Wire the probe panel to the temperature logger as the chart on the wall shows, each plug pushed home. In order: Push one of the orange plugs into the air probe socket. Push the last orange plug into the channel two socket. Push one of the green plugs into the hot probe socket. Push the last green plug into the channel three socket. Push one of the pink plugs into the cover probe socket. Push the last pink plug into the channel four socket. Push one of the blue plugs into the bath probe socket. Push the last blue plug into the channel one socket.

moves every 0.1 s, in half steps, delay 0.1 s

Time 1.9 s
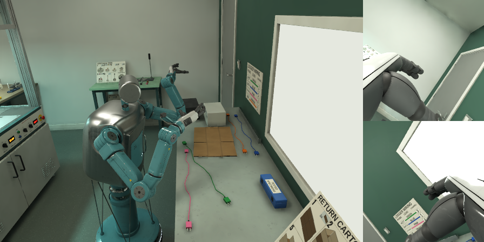C523 R503613557509491599596474488096t515488623i521606624m504606625e443687492 L494592705580501560557531424096t515512623i521394624m504394625e489670663

hold
Lm500502500
Li498500500m500519499
Li496500500m500544485
Li495500500m501556462
Lm502542456
Li498500500m502519468
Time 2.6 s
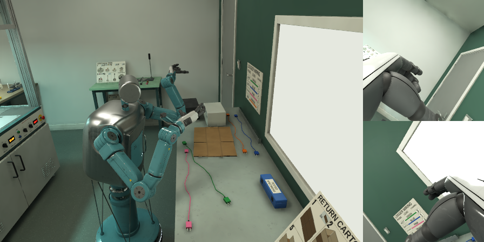C523 R503613557509491599596474488096t515488623i521606624m504606625e443687492 L494592705580501560557531424074t515512623i517395624m505452592e489670663

hold
Lm501502493
Lm500500495
Rm500498500 Lm500500496
Ri498500500m500481499
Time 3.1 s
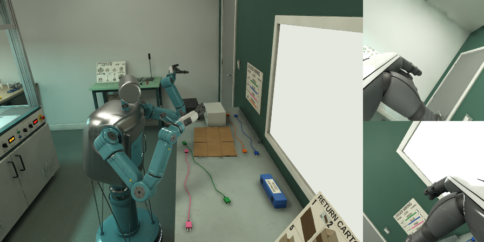C523 R503613557509491599596474488096t515488623i521606624m504606625e443687492 L494592705580501560557531424072t515512623i516395624m506456575e489670663

Ri496500500m500456485
Ri495500500m501444462
Rm502457456
Ri498500500m502481468
hold
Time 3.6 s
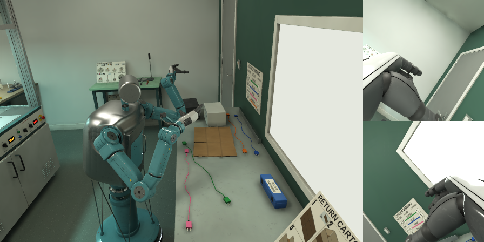C523 R503613557509491599596474488071t515488623i516604624m506544582e443687492 L494592705580501560557531424072t515512623i516395624m506456574e489670663

Rm501498493
Ri499499500m500500495
R503504496498502501500t500506501i499494501 L510500497502502504500t500494501i499506501
R504512491496504502500t500511501i500489501 L524498494506506508500t500489501i499511501
R508522485496508505500t500512501i500486501 L542496489512512514500t500489501i500511501
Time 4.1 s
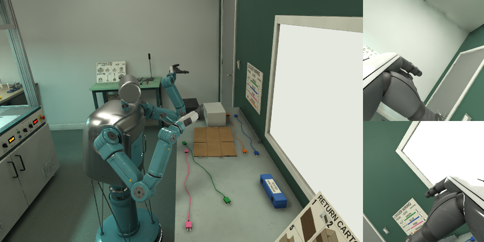C523 R504614556511492599596474487063t515493624i515599625m506544575e442688491 L497592705581502559554535424063t515507624i515401625m506456574e489670663

R511528478494510506500t500513500i500487500 L556496486515514519500t500487500i500512500
R514534475490512507500t500512500i500487500 L566498483517516523500t500487500i500513500
R515540469489514508500t500513500i500488500 L576502480516520526500t500487500i500513500e493508513
R513544466488516511500t500513500i500487500 L580508480517520527500t500487500i500513500
R512546464488516511500t500512500i500494500 L579514483517520527500t500488500i500511500
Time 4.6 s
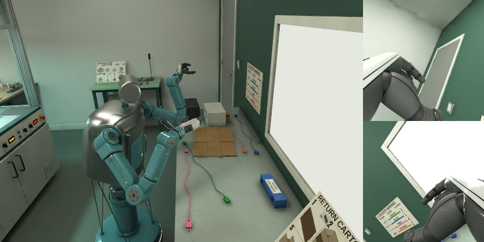C523 R508624548523502597595480478034t515512624i515578625m506544575e436689487 L515592700588513546533555423035t515488624i515420625m506456574e487673665

R512546462488516511500t500509500i500495500 L580520480515522528500t500491500i500505500
R511546460488516511500t500501500i500496500 L580526480513522529500t500498500i500504500
R509546461488518511500t501511498i502483497m500500497 L577530479512522527500t500498500
R506546460489518513500t500502500i500498500m500499500 L575534478512524527500i500504500e494510514
R506544460487516514500t501510498i501492498m500500499 L574540477512524527500t500490498i501511498m500500498e492510515
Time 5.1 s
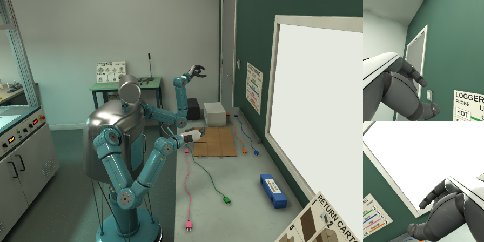C523 R511637538537515592593487465015t516525624i516565624m506544573e427690481 L536600694590531531501569428023t515480624i515428625m506457574e486675667

R503544460487516514500t499497501i498507501m500500502 L572546478510524527500t500497500i500503500m499500500e492510511
R501544459488516511500i499505501 L569550477510524527500t500501500i500497500m500500501
R500544457488516511500m500500501 L567554478508526528500t500504501m500500501
R500542457489516513500 L565560477507526526500
R496542459489516513500 L560564477505526527500
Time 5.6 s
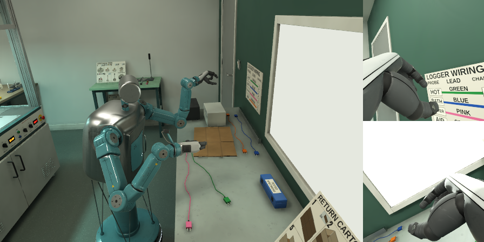C523 R512650526547530583588493452021t515522625i515572625m506543574e419689477 L555615687584552515467571438021t515478624i516428625m506457574e484677669

R494542458487516514500 L554568478502526526500
R493540456487516514500 L550570478502528524500
R490538456489514513500 L547574477500528525500
R490538456489514513500 L542576477498528526500
R488538456490516515500 L536578478497528524500
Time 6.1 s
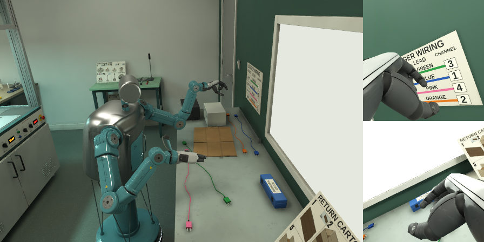C523 R509662512554546570580498440021t515522625i515572626m506543574e411688473 L569637679569572493434558452022t515479624i516428625m506457574e482680670

R487534459490516515500 L532580479494528523500
R487530464490514512500 L526582481492526523500
R488526468491510509500 L522580482490526524500
R490520476493508508500 L516580483487526523500
R492514481494506506500 L512578484486526521500
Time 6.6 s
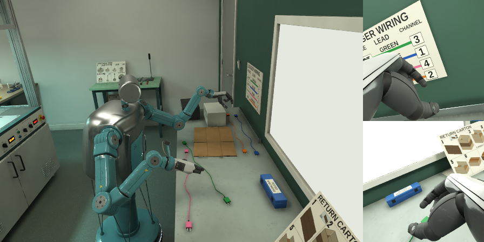C523 R506669504557556561573500432021t515522625i515572626m506543574e405686470 L574660673548583471414538467022t515479624i516428625m506457574e481682672

R496508488496504505500 L507578487483524518500
R497504495 L503574489480522518500
L500570491478520518500
L495566496477518517500
L493562499475516513500
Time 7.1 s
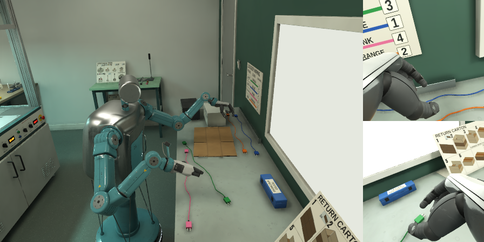C523 R506670502556558559572500431021t515522625i515572626m506543574e404685470 L574677670529582450405520478022t515479624i516428625m506457574e479683673

L493558504473512512500
L492552506473510512500
L490546512472508511500
L490540515471504509500
L490536519472502508500
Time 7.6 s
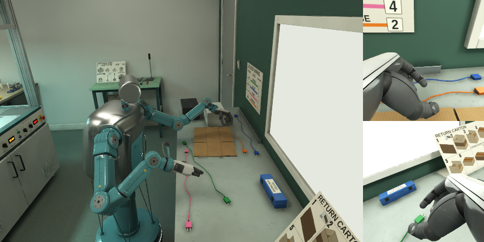C523 R506670502556558559572500431021t515522625i515572626m506543574e404685470 L571690671516568428402506483022t515479624i516428625m506457574e478684675

L492530518476500506500
L495520516483498502500
L496512509490498503500
hold
hold
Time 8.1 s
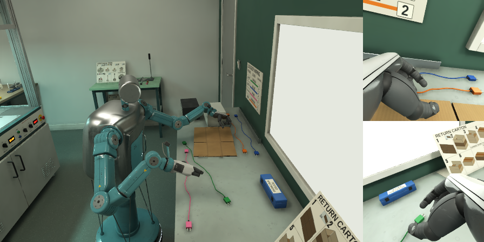C523 R506670502556558559572500431021t515522625i515572626m506543574e404685470 L569694674514557419402500483022t515479624i516428625m506457574e477684676

L500500500500500500500
B503501494
B511503479
B520504462
B525505454
B523505457
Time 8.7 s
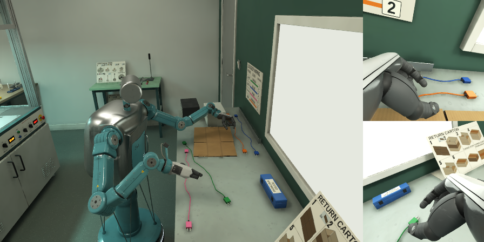C523 R504670493561558554567500425021t515522625i515572626m506543574e399685468 L581695659508557418400500491022t515479624i516428625m506457574e492684667

B516503470
L499498503
hold
hold
hold
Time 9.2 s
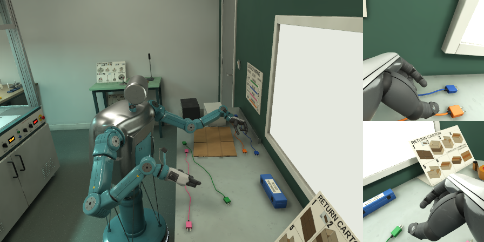C523 R502670485565557550561500421021t515522625i515572626m506543574e397685467 L591694645502557418400500498022t515479624i516428625m506457574e500684661

hold
hold
hold
L500510484
L500520466
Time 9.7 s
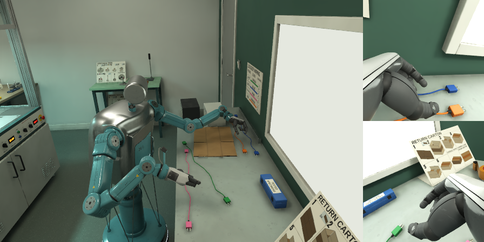C523 R502670485565558550561500421021t515522625i515572626m506543574e397685468 L591695644502557418400500498022t515479624i516428625m506457574e500684660

L500532450500502500500
L500536441
L500544432500502500500
L498548428500502500500
L498548437
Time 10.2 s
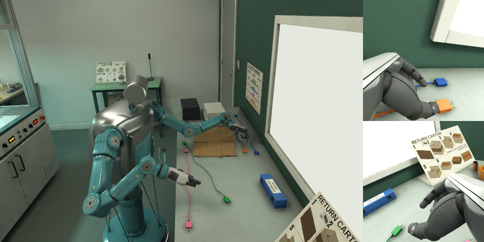C523 R502670485565558550561500421021t515522625i515572626m506543574e397685467 L591706627500557418400500499022t515479624i516428625m506457574e497690652

L500546450
L501540468
L501532481
L500518491
hold
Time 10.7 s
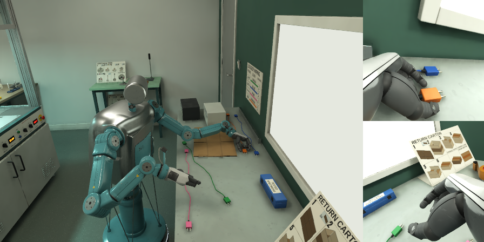C523 R502670485565557550561500421021t515522625i515572626m506543574e397685467 L591714619501557418400500499022t516479625i516428625m506457574e496692648

hold
Lt498496500i499501501
Lt498494500i499503500
Li500504500
Lt499494500i500506500
Lt499495500
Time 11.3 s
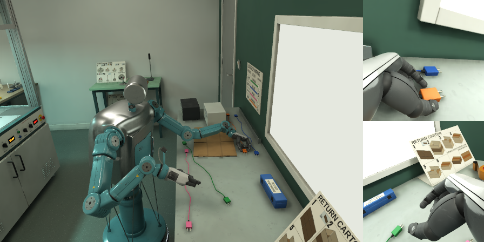C523 R502670485565557550561500421021t515522625i515572626m506543574e397685468 L591714619501557418400500499016t516474625i515430626m506457574e496692647

Lt499495500i500505500
Lt499495500i500507500
Lt499494499
Lt499493498i500507498
Lt501481493i503520493m500500498
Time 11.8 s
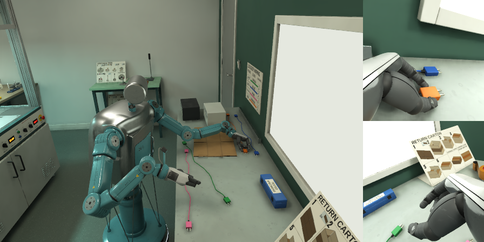C523 R502670485565557550561500421021t515522625i515572626m506543574e397685468 L591714619501557418400501499010t516470625i515433627m506457574e496692647

Lt502470487i505531486m500500497
Lt503466484i506534484m500500497
L499500498m500500497
L500484496t503467485m500500497
L499464489m500500497
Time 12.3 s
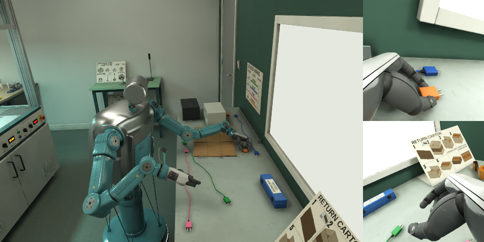C523 R502670485565558550561500421021t515522625i515572626m506543574e397685467 L591713619500557418400500499007t516468624i515435625m506456570e496693647

L502440474t502473489i505528489m500500497
L502428458500498500500t501480493i504521493m500500497
L505428441500496500500t500485495i502516495m500500497
L506434431500494500500t501481494i502520493m500500497e508492473
L508438426500494500500t502478492i503524491m500500497e509490484
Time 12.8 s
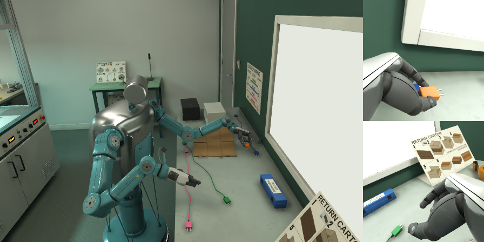C523 R502670485565558550561500421021t515522625i515572626m506543574e397685467 L592696606503558418400500497008t516469624i515435626m506456565e498691641

L507442424500494500500t503474490i505526490m500499498e511486487
L507442424499494498500t503470488i505529488e514480488
L507442424497494499500t503468486i503532485m500499499e517474489
L507442424498492501500t506467485i501534484e519470485
L506444422500492500500i506533485e523466483
